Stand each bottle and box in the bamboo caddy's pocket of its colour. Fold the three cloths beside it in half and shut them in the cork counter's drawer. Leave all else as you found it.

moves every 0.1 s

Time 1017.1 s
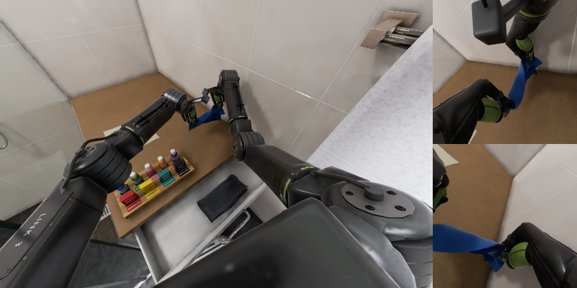C550 R502617419512599506452500588000t513537625i520552626m501551627r487547622l473549609e523589325 L474617388513599502505502400000t512456623i523448626m504444625r487452621l472451609e436566292 E475550

hold
hold
hold
hold
hold
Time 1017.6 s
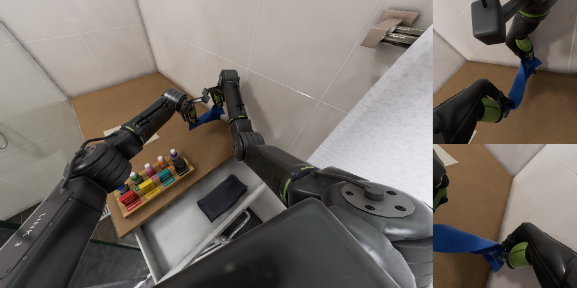C550 R502616419512599507452500588000t513537625i520552626m501551627r487547622l473549609e523589325 L474617388512599502505502400000t512456623i523448626m504444625r487452621l472451609e436566292 E475550

hold
R500502499e500501502 L500502498e503504500
R500509499e500509502 L500509497e503511500
R500517498e500517501 L500517497e503519500
R500521498e500521501 L499522498e504523500
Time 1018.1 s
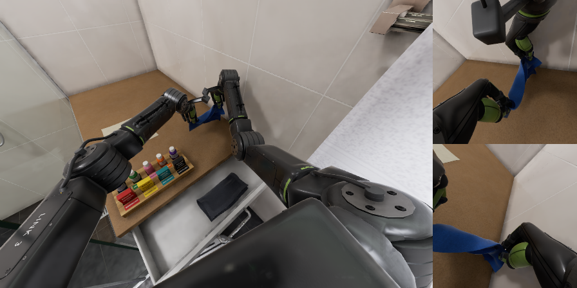C550 R502616419512599507452500588000t513537625i520552626m501551627r487547622l473549609e523588325 L474617388512599502505502400000t512456623i523448626m504444625r487452621l472451609e436564292 E475550

R500524498e501522500 L499525498e505524500
R500523498e501521501 L500523498e504523500
R500519499e500519501 L500519498e503521500
R499512499e499515502 L499512497e501517501
R499503498 L499503498
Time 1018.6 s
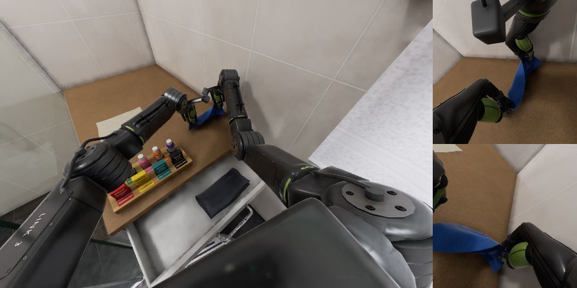C550 R502616419512599507452500588000t513537625i520552626m501551627r487547622l473549609e523588325 L473616388512599502505502400000t512456623i523448626m504444625r487452621l472451609e436565292 E475550

hold
hold
hold
hold
B499500500
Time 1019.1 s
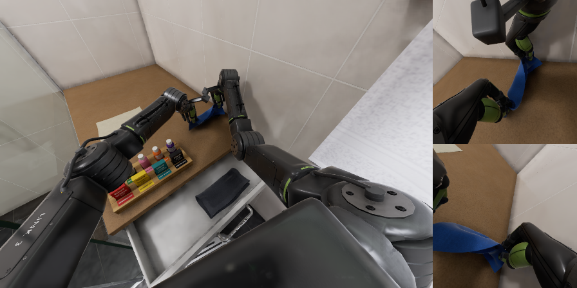C550 R502616419512599507452500588000t513537625i520552626m501551627r487547622l473549609e523589325 L474616388512599502505502400000t512456623i523448626m504444625r487452621l472451609e437565292 E475550

B490500500
B476501500
B464502500
B463502500
B473501500
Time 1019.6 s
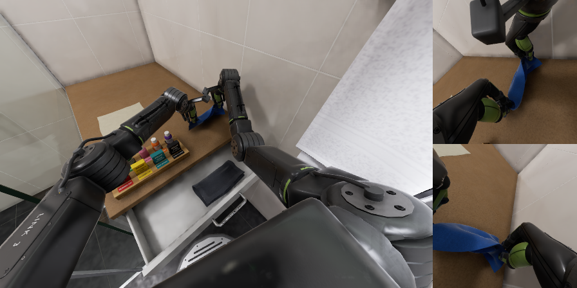C549 R502614419512599507452499588000t513537625i520552626m501551627r487547622l473549609e522590327 L474615388512599503505502400000t512456623i523448626m504444625r487452621l472451609e435566295 E475550

hold
hold
hold
hold
hold
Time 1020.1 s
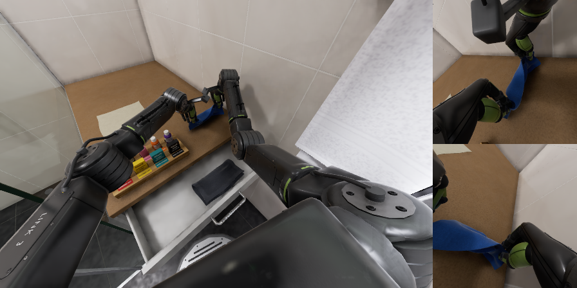C550 R502617419512599506452501588000t513537625i520552626m501551627r487547622l473549609e524588324 L474617388513599502505501400000t512456623i523448626m504444625r487452621l472451609e438565290 E475550

hold
hold
hold
hold
hold
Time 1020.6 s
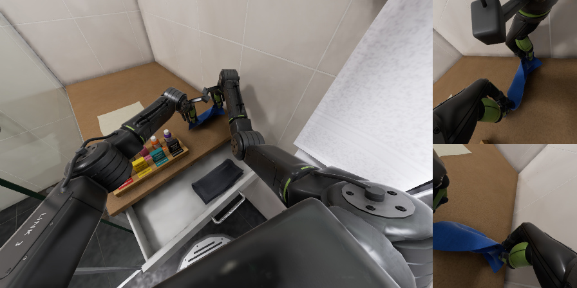C550 R502616419512599506452500588000t513537625i520552626m501551627r487547622l473549609e523589325 L474616388512599502505502400000t512456623i523448626m504444625r487452621l472451609e437565292 E475550

R502500495 L501500495
R505503490500500501500e507510496 L503502490
R508506487e513515495 L505505487500499500500
R511508486499500501500e517516494 L506507487e491501498
R511509485e518516494 L507509487e492500499
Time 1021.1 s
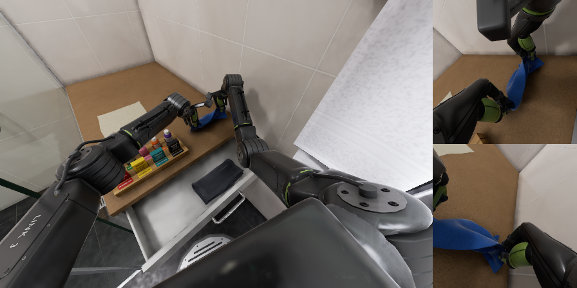C550 R505619415511599506452500588000t513537625i520552626m501551627r487547622l473549609e528595322 L476619384512599502506502400000t512456623i523448626m504444625r487452621l472451609e433567291 E475550

R511509485499500501500e519515493 L506508487500499500500
R510510486e520514493 L507509486
R510509486499500502500e520513493 L507509486
R511509486e516512492 L507510486500499500500
R511509486499500501500 L507510487
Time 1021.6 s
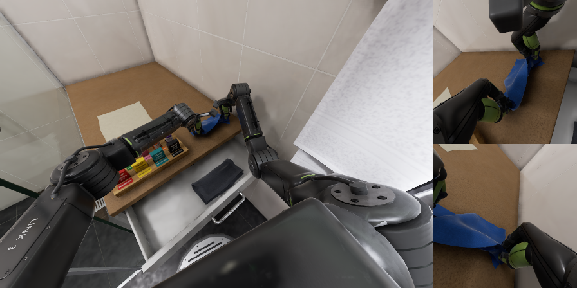C550 R511625407508600505452500588000t513537625i520552626m501551627r487547622l473549609e538604317 L480625377512599503508502400000t512456623i523448626m504444625r487452621l472451609e428570290 E475550

R511510486499500501500 L507510488
R511510487499500502500 L507510488500499500500
R509507489 L506508490
R506504492 L504505493
L502502496
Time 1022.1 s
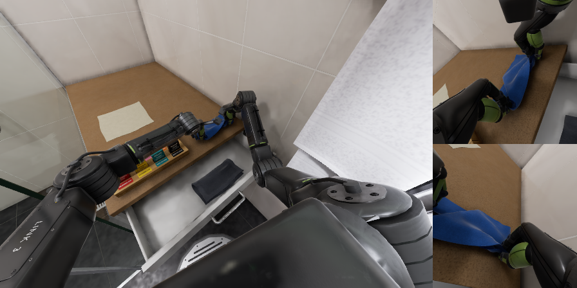C550 R516630402506600504452500588000t513537625i520552626m501551627r487547622l473549609e542610312 L483630373512599503509502400000t512456623i523448626m504444625r487452621l472451609e427573289 E475550

R500500498
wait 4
L499498499
hold
hold
hold
Rt505534484i499482492m503490494r500502500l499502500
Rt503516493i500496497m502500497r500511501l499506501
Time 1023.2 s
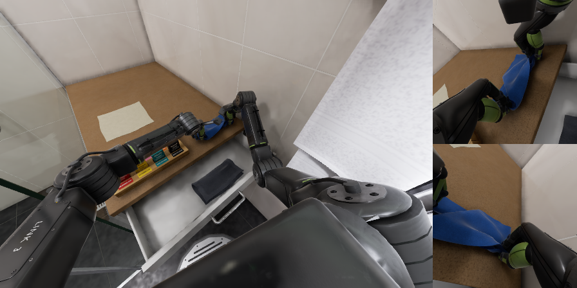C550 R516630402506600504452500588000t514537625i521552626m501551626r487548622l472550609e542610312 L483630373512599503508502400000t512456623i523448626m504444625r487452621l472451609e428573289 E475550

Rt502495499i500511500m501514500r500515500l499517501
Rt501487500i500516500m502519501r500515500l500519500
Rt501484500i500517499m502516499r501508499l500513499
Rt500490501i500509500m502507499r501508500l501507499
Rt500497500i500503500m501501499
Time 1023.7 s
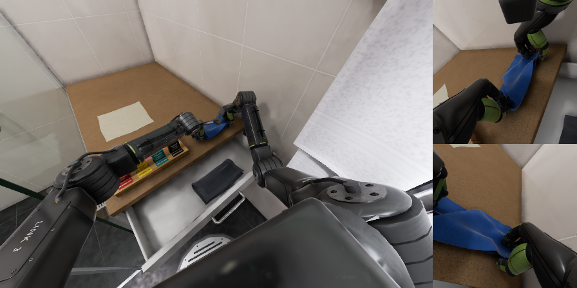C550 R516630402506600504452500588031t515524624i521570625m504570625r488567622l472570609e542610312 L483630373512599503508502400000t512456623i523448626m504444625r487452621l472451609e428573289 E475550

Ri500499500m500499500r500504500
hold
hold
hold
R500493499
R499486499
